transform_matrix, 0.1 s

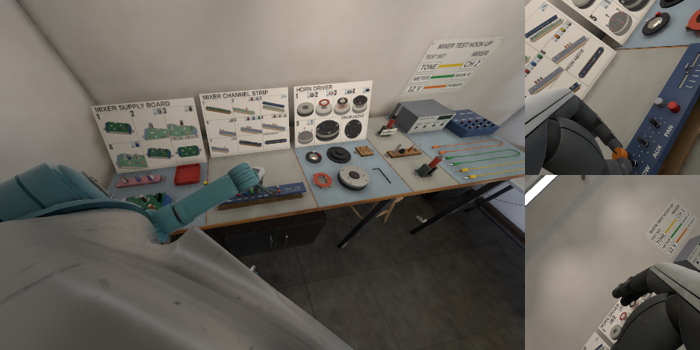R 438 -300 448, 0 100 10, 100 0 2, 96, tips 15 -12 123, 21 106 124, 4 106 125. L 421 290 76, 3 1 -100, -92 -40 -3, 2, tips 15 -35 124, 16 -59 125, 7 -45 63. Base. Head 35 50. Camera 96 44 641, 53 37 -77, 57 -82 0
right matrix: -0.024 1.000 -0.001 0.438 -0.099 -0.001 0.995 -0.300 0.995 0.024 0.099 0.448; gripper: 0.096; thumb: 0.015 -0.012 0.123; index: 0.021 0.106 0.124; middle: 0.004 0.106 0.125
left matrix: 0.401 -0.916 0.030 0.421 -0.916 -0.401 0.007 0.290 0.005 -0.030 -1.000 0.076; gripper: 0.002; thumb: 0.015 -0.035 0.124; index: 0.016 -0.059 0.125; middle: 0.007 -0.045 0.063
base: 0.000 0.000 0.000
head: 0.611 0.872

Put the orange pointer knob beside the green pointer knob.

left matrix: 0.400 -0.916 0.030 0.421 -0.917 -0.400 0.008 0.290 0.005 -0.030 -1.000 0.072; gripper: 0.000; thumb: 0.016 -0.043 0.121; index: 0.017 -0.050 0.122; middle: 0.007 -0.044 0.063
head: 0.612 0.872
